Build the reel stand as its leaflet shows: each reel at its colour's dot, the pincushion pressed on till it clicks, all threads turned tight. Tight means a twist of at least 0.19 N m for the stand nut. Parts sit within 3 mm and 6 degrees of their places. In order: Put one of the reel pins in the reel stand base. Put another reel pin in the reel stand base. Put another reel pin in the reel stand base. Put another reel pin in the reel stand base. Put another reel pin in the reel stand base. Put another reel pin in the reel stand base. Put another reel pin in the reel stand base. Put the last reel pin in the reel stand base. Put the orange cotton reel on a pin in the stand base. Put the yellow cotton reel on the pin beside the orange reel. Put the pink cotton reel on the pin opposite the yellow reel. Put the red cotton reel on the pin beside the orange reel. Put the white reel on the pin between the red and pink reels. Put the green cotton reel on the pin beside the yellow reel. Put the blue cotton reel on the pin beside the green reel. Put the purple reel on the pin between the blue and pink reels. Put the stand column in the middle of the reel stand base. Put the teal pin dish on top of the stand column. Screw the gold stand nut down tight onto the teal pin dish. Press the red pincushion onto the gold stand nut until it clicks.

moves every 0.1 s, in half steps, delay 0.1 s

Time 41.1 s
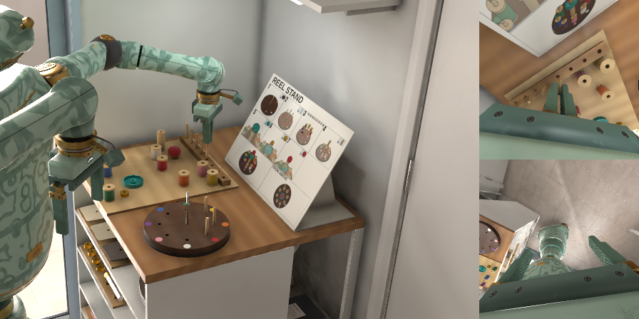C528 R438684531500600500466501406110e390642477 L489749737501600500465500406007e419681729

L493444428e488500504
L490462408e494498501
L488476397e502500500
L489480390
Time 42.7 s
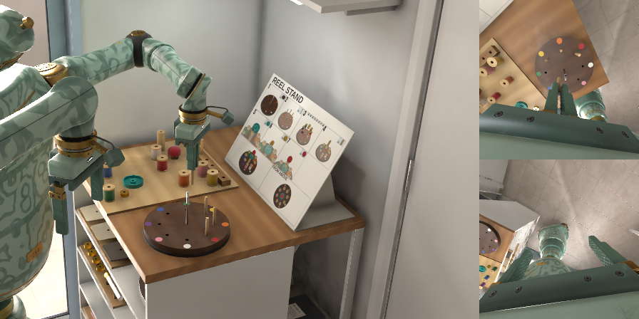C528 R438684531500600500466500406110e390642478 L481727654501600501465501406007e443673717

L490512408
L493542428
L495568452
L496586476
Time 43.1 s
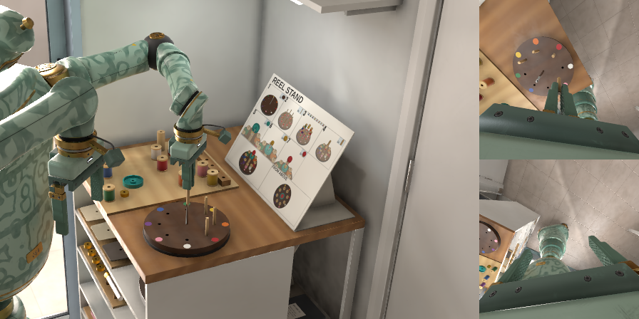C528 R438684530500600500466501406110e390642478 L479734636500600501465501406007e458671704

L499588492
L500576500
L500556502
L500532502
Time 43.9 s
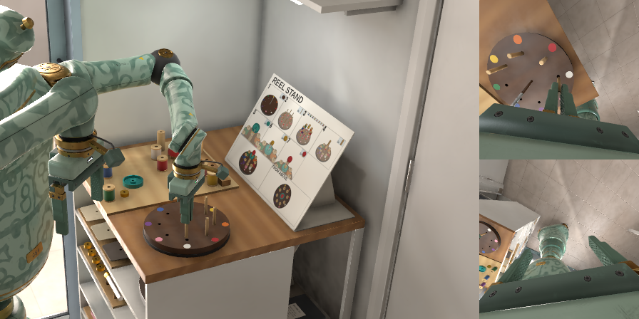C528 R438684530500600500466501406110e390642478 L479752635500600500465500406007e460679702

hold
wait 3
L500500500
L502504502
L502506502
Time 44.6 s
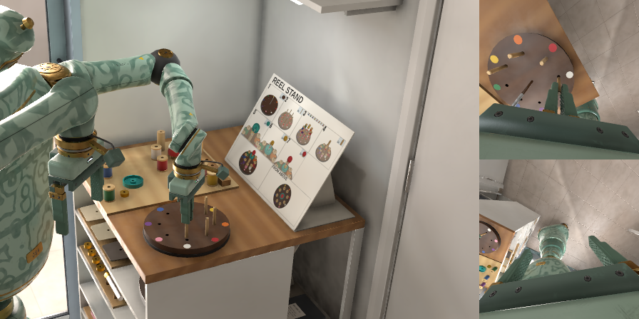C528 R438684530500600501466501406110e390642477 L479752635500600500465500406007e460679702

L500508502
L500510500
L500510500
L500510500
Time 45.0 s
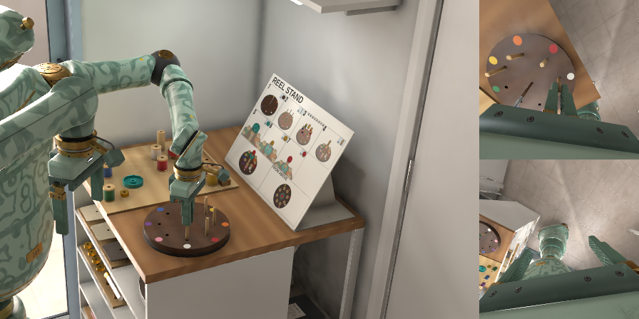C528 R438684530500600500466501406110e390642477 L480754635500600500465500406007e460680702

L500512500
L500510500
L500510500
L500510500
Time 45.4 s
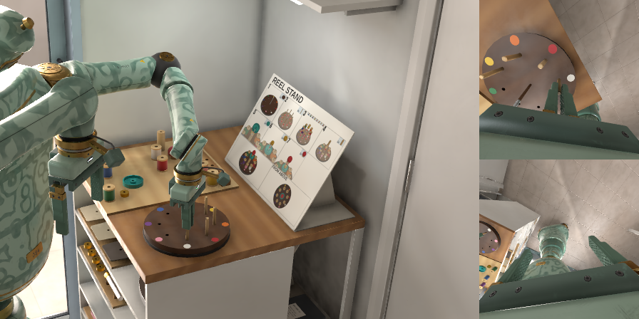C528 R438684530500600500466501406110e390642477 L480757635500600500465500406007e460681701

L500510500
L498508500
hold
hold
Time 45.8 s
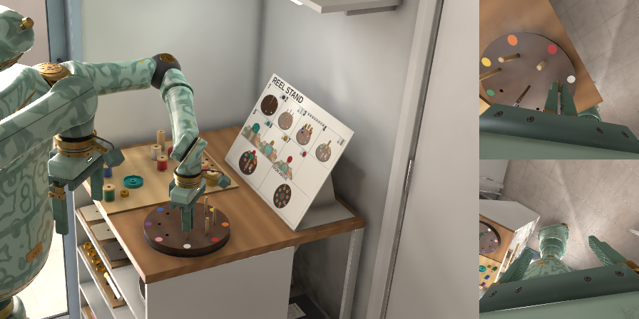C528 R438684531500600500466501406110e390642478 L480758635500600500465500406007e460682701

hold
L500502502
L500498502500500500510
L498498502500500500509
L498498500
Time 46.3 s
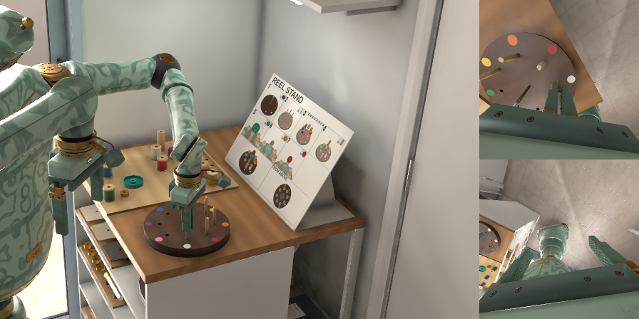C528 R438684530500600501466501406110e390642477 L480758635500600500465500406017e460682701

hold
hold
hold
L500482500
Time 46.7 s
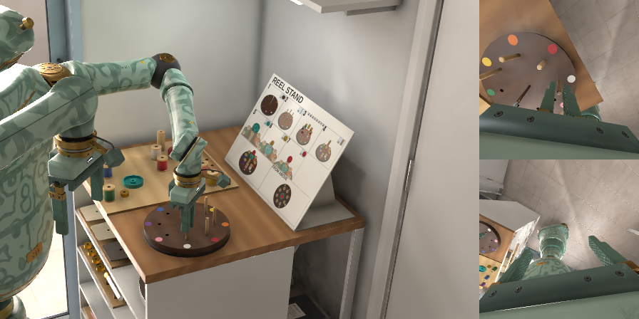C528 R438684530500600501466501406110e390642478 L480758635500600500465500406016e460682701

L500460500
L499434504
L498416512
L499418531
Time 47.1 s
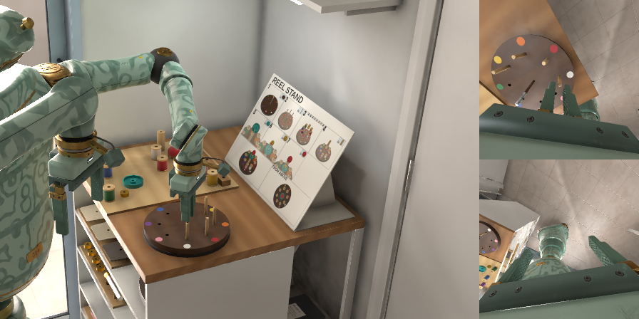C528 R438684530500600501466501406110e390642478 L480748636501600500465500406016e459678702

L502434552500500500508
L504462578
L503484601
L504500609
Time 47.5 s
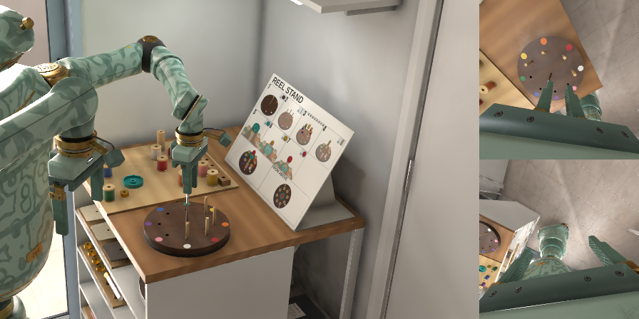C528 R438684530500600501466501406110e390642477 L480737648501600499465500406024e451674712

L505506611502500502500
L505510611
L505510611
L505508611
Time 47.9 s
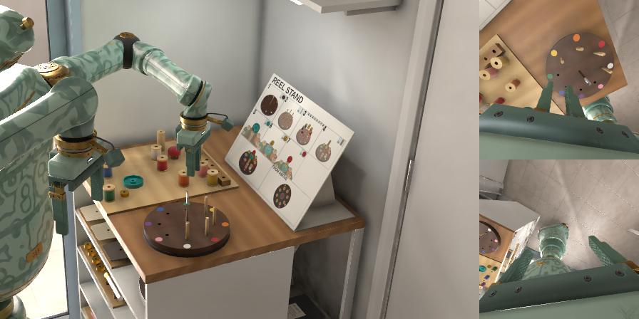C528 R438684530500600501466501406110e390642477 L481738671500600499465499406024e434677723

L505508611
Re500500500 L504508609e444512519
L504508609e451514513
L506508608e459512508
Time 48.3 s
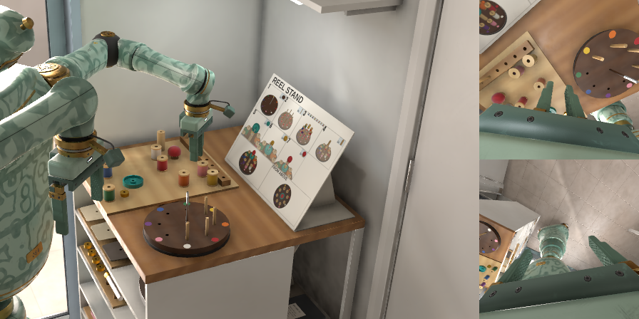C528 R438684530500600501466501406110e390642477 L482740694500600499465499406024e421679728

L505508611e469508507
L504508609e474508504
L504508609
L506508608
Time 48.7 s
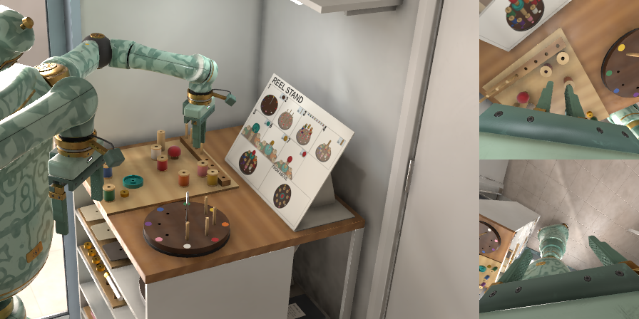C528 R438684531500600501466501406110e390642477 L483742718500600499465499406024e413681730

L506508608
L505512602
L506518590e513506494
L504526566
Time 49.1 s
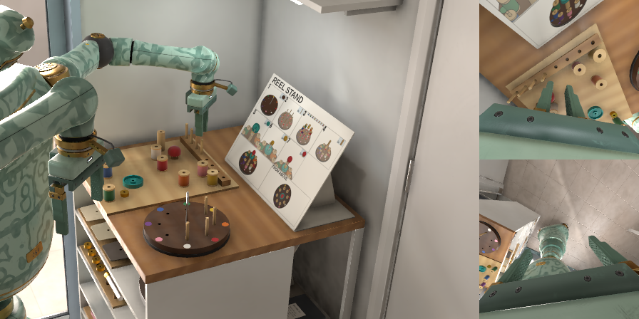C528 R438684531500600501466501406110e390642477 L484744740500600499465499406024e413681730

L504528542
L501522520
L501510506
hold
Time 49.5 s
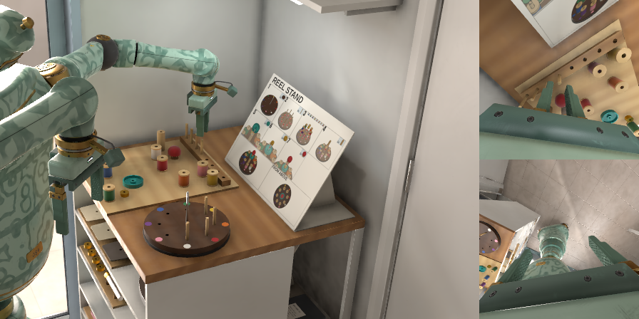C528 R438684531500600501466501406110e390642477 L485749748500600499465499406024e416682729

L502500498
hold
hold
hold
L498510500
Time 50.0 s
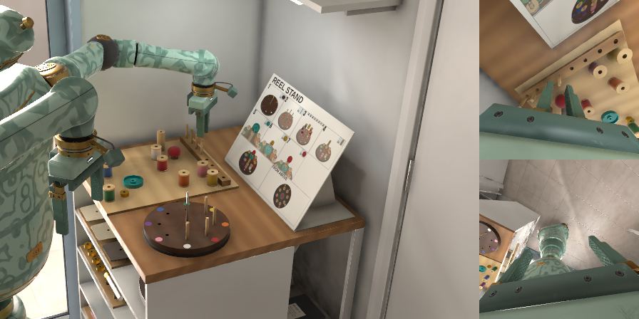C528 R438684531500600500466501406110e390642477 L485750747500600500465500406024e416681729

L498520500
L500530500
L502534498
L500530498
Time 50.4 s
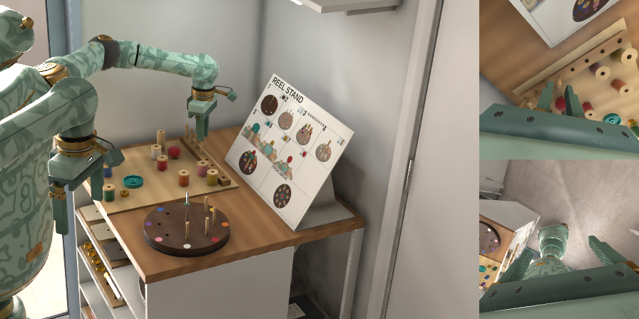C528 R438684531500600500466501406110e390642477 L485754747500600500465500406024e417681729

L500522500
L500510500
hold
hold
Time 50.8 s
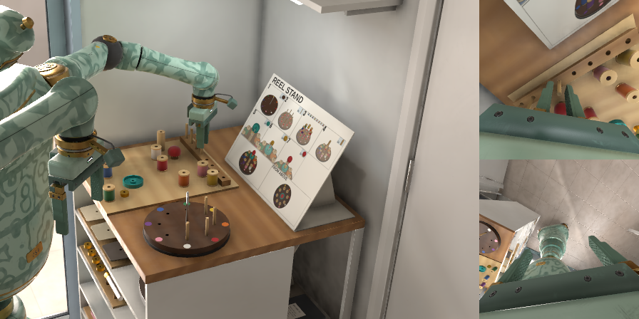C528 R438684531500600500466501406110e390642477 L485759747500600500465500406024e419681729

L498498500502500500476
hold
L498500500500500500500
L500500500
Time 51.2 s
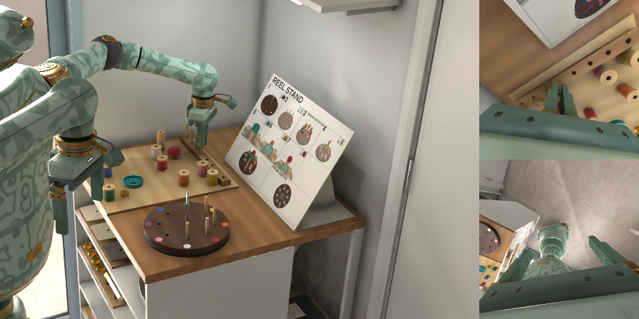C528 R438684531500600500466501406110e390642477 L485758747500600500465500406007e419681729

hold
hold
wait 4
L500486500
L500468498
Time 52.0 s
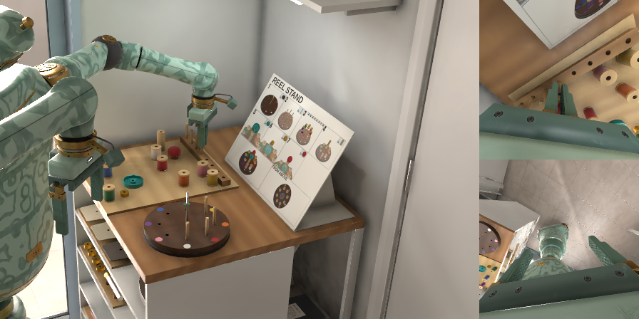C528 R438684531500600500466501406110e390642477 L485758747500600500465500406007e419681729

L497448492
L497438480
L495450456e478506503
L492470434
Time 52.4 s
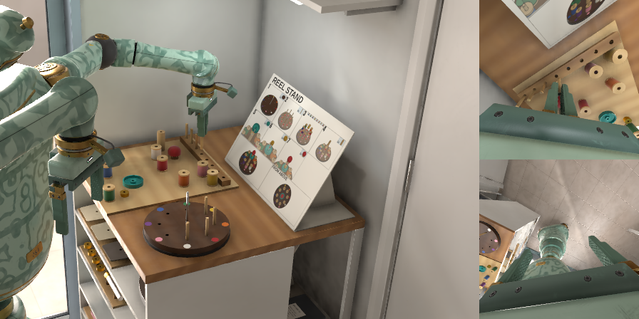C528 R438684531500600500466501406110e390642477 L485747744501600500465501406007e415681730

L491486414
L489496401
L490502392
L490502394e504502497
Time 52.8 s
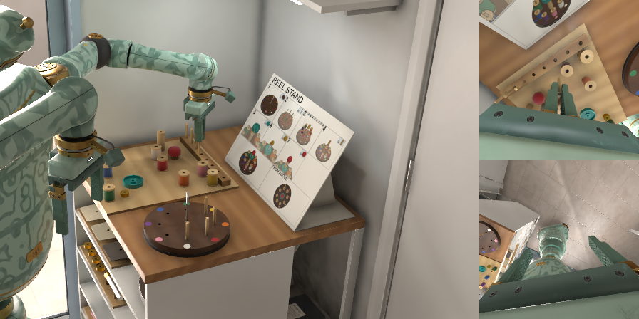C528 R438684531500600500466500406110e390642477 L483745726501600501465501406007e412681730

L488504395
L488502393
L490502392
L490502392
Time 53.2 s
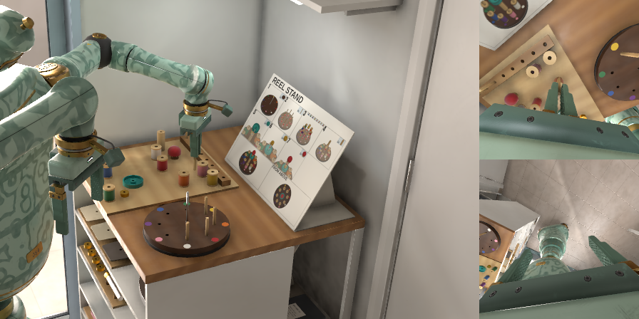C528 R438684531500600500466500406110e390642478 L481745704500600501465501406007e414681730

L490504392
L488504395
L489508401
L491516412
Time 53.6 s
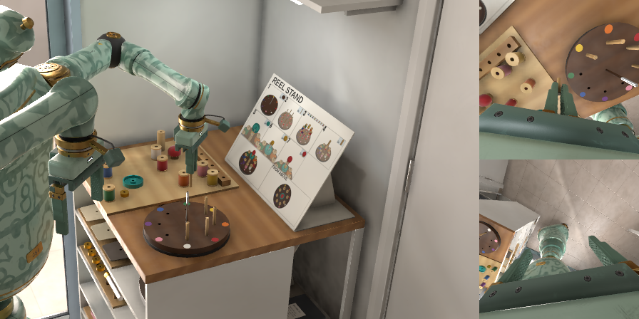C528 R438684531500600500466500406110e390642478 L479746682500600501465501406007e423679728

L493526438
L494530462
L497522482
L499510496
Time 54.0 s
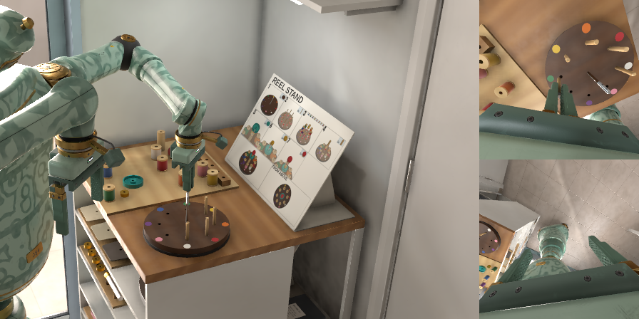C528 R438684530500600500466500406110e390642478 L478751670500600501465501406007e433678724

L500504500
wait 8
L498498500
hold
hold
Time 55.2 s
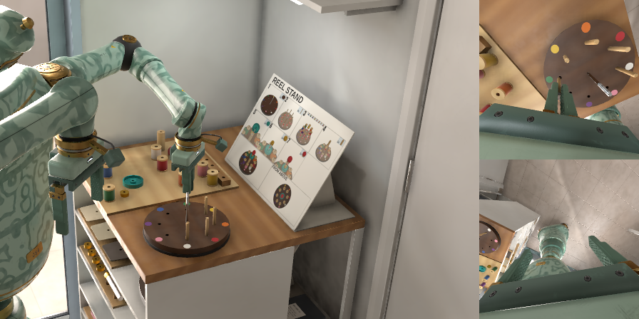C528 R438684530500600500466501406110e390642477 L478752670500600500465500406007e434679723

hold
L498502500
L497504496
L497506496
L498508498
L498510500
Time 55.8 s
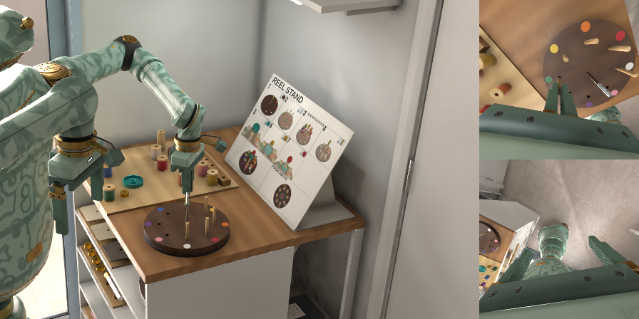C528 R438684530500600500466501406110e390642477 L478753670500600501465501406007e434679723

L500510500
L500510500
L498512500
L498510500
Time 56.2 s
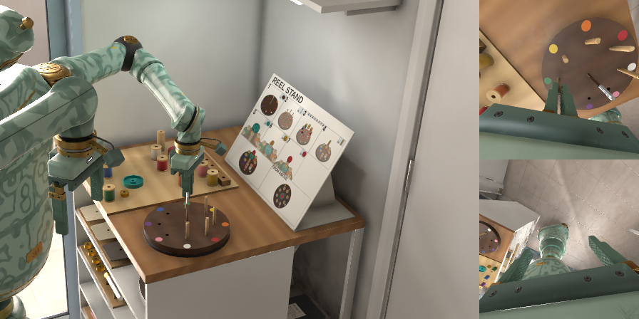C528 R438684530500600500466501406110e390642477 L478756669500600500465500406007e435679723

L498508500
L498508500
L498510500
L500508500
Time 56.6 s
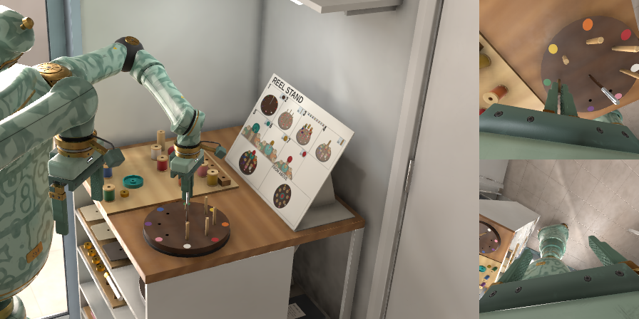C528 R438684530500600500466501406110e390642477 L478757669501600500465501406007e435679723

L500504500
hold
hold
L498500502
L498498500500500500510
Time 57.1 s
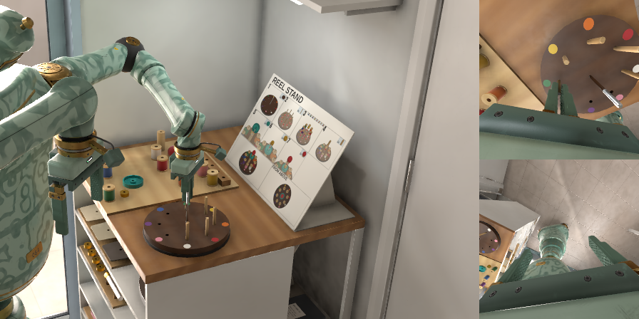C528 R438684530500600500466501406110e390642477 L478758669500600501465501406007e435679722

L498498500500500500509
hold
hold
hold
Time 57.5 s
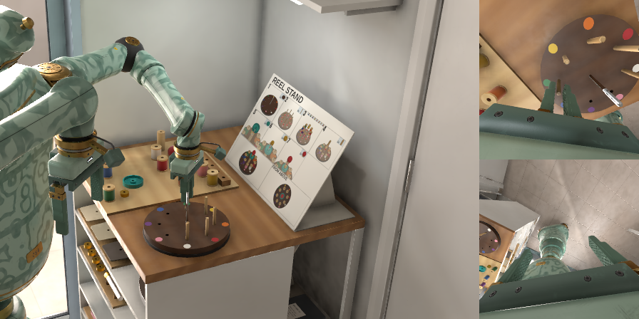C528 R438684531500600500466501406110e390642477 L477758670500600500465500406016e435679722

hold
L500482500
L500462502
L499436504
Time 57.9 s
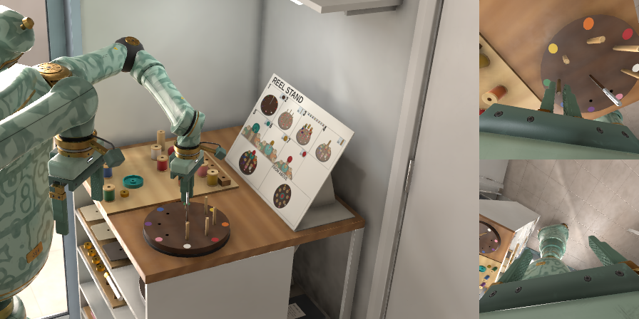C528 R438684531500600500466501406110e390642477 L478757670500600500465500406016e435679723

L499418508
L500420524
L501436544500500500508
Re500500500 L503460572e448510520
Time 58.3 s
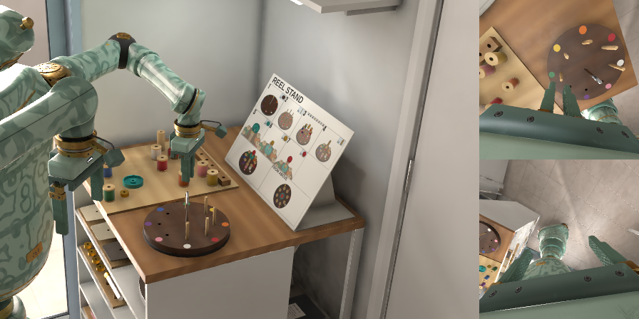C528 R438684530500600501466501406110e390642477 L478742672501600500465501406016e430678725

L502484595500498502500
L504502603
L502512605502496502500
L504514607502496500500e455512507
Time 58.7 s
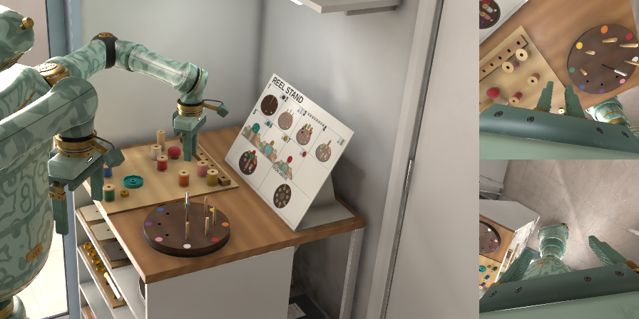C528 R438684531500600501466501406110e390642477 L478737690500600500466500406024e418680729

L504514607e460516506
L504512607502496500500e468512505
L504512607502496500500e478512501
L504514607502496500500
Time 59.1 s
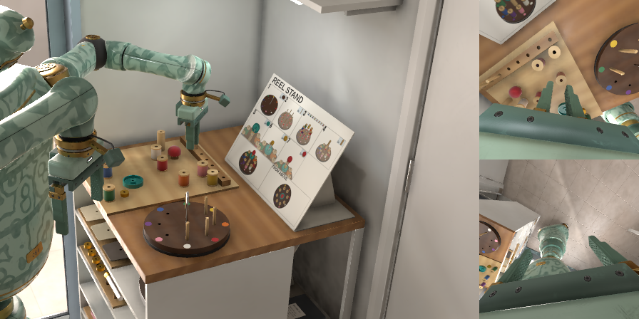C528 R438684531500600501466501406110e390642477 L479740712500600500468500405024e410682731

L504514607
L504514607502496500500
L504514607e512504498
L503514601502496500500e516508496
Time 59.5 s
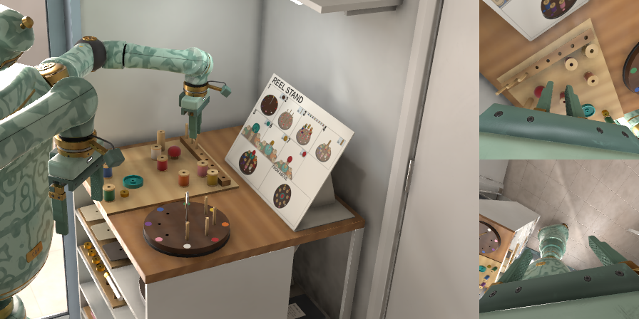C528 R438684531500600501466501406110e390642477 L480743734500600499471499404024e409683731

L503516589502496498500
L504520568
L503522546504498499500
L503514522
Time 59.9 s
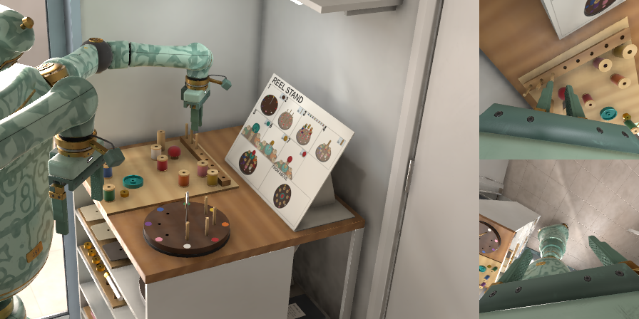C528 R438684531500600501466501406110e390642477 L480747753500600499473499404024e413684730

L501508508
hold
L500502500500500500500
hold
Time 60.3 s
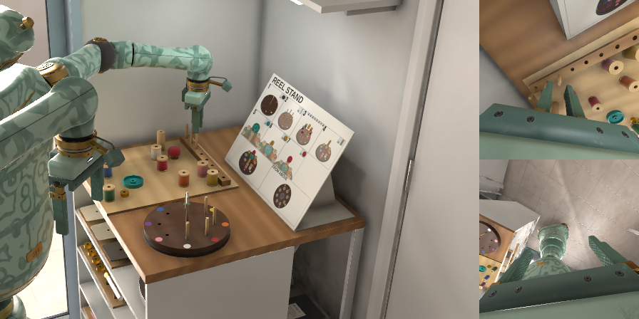C528 R438684531500600501466501406110e390642477 L481749756500600500473500404024e414684730

hold
hold
hold
L498508500
L498520500
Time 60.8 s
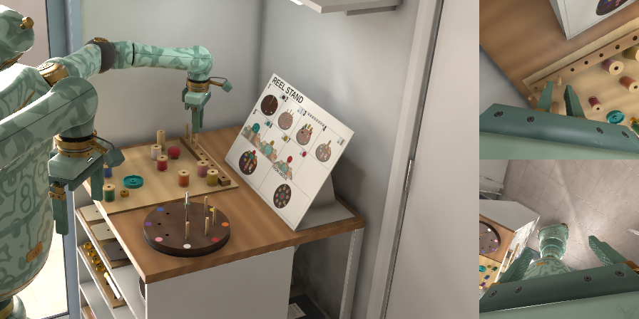C528 R438684531500600500466501406110e390642478 L481750756500600500473500404024e415684730

L498530500
L500534500
L500528500
L500520500
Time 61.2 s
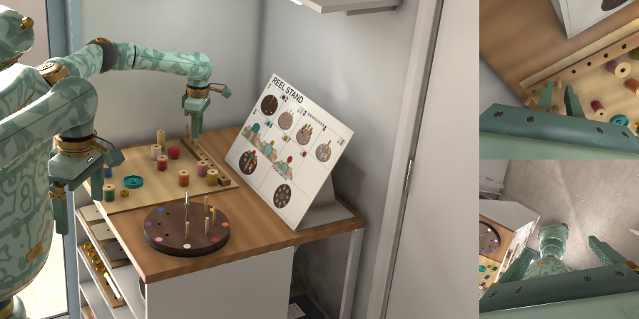C528 R438684531500600500466501406110e390642478 L481756756500600500473500404024e416684729

hold
hold
hold
L498500500500500500476
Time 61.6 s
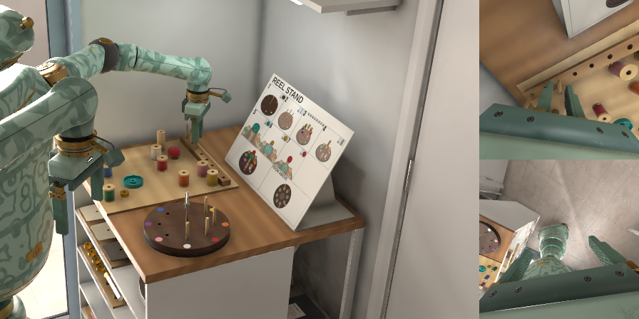C528 R438684531500600500466501406110e390642477 L481758756500600500473500404024e417684729

hold
hold
hold
hold
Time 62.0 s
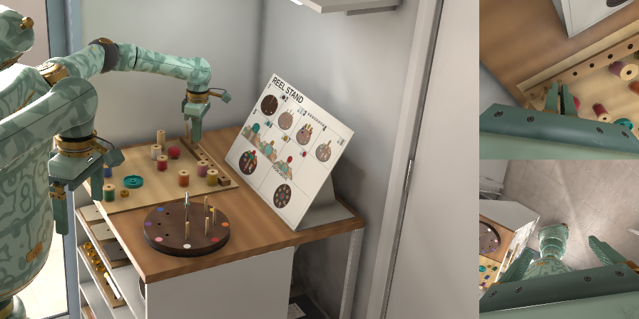C528 R438684531500600500466501406110e390642477 L481758756500600500473500404007e417684729

hold
L500482500
L499462496
L498446488e478504503
L494440477e472506504
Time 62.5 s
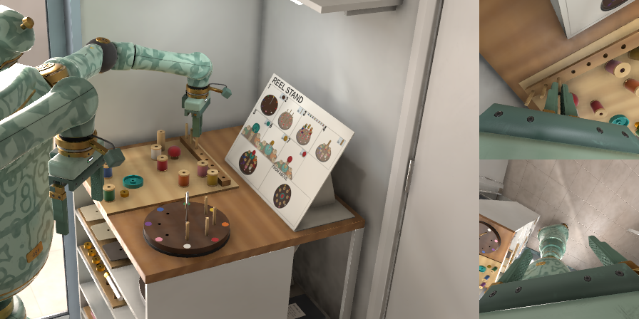C528 R438684531500600500466501406110e390642478 L481753755500600500473500404007e415683729

L492452451500496500500e468508505
L491472425498494500500
L488488405498490500500
L486498395498488502500
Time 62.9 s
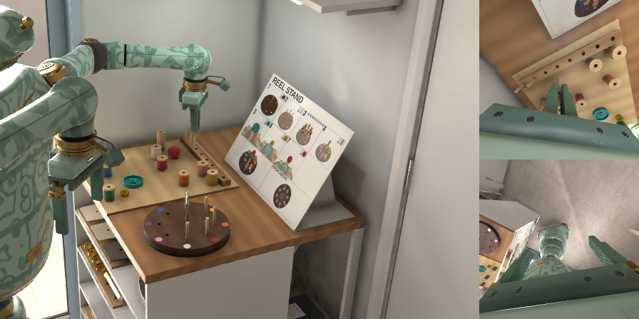C528 R438684531500600500466500406110e390642478 L479745741501600501478501403007e407685731

L485502391498486502500
L485502391498486500500e494496501
L485500389498486500500
L485500389496486501500e510496498
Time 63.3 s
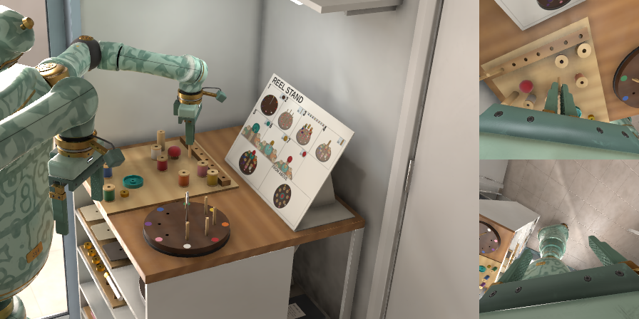C528 R438684531500600500466500406110e390642478 L476745721501600501487501401007e405683731

L485502389496486501500e520492499
L485502389498486500500e530494495
L485502387498486502500
L485500387498486500500
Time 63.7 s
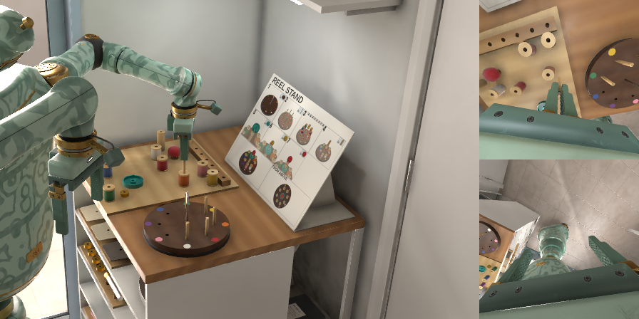C528 R438684531500600500466500406110e390642478 L473745695501600501498501400007e411681730

L483500389498486500500
L483500389498486500500
L485502387498486500500
L485502387498486502500
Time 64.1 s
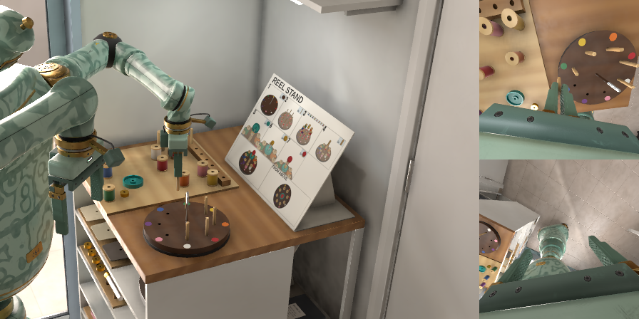C528 R438684531500600500466500406110e390642478 L471745675501600501508501400007e421679728

L485500387498486502500
L485500389498486500500e595490447
L484508395498486500500e590490442
L486516407498486500500e583490435
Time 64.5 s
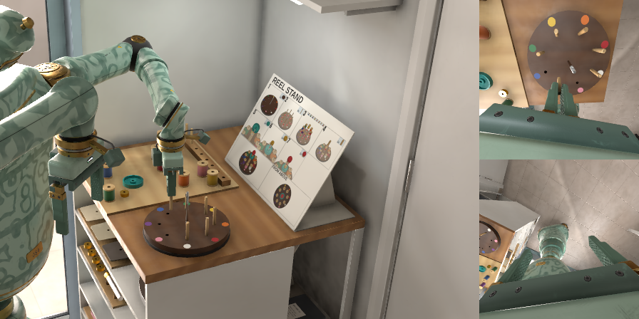C528 R438684531500600500466500406110e390642478 L468745652500600501518501402007e441677719

L490526433498490500500
L494530460498492498500
L497524482
L497512494
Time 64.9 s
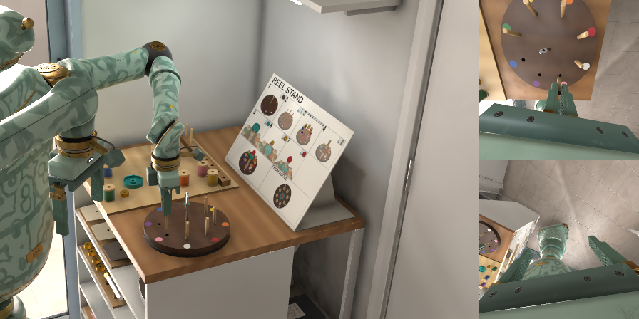C528 R438684530500600500466500406110e390642478 L466751639500600500525500403007e454677708

L498504500
L498502500
hold
L500500500
hold
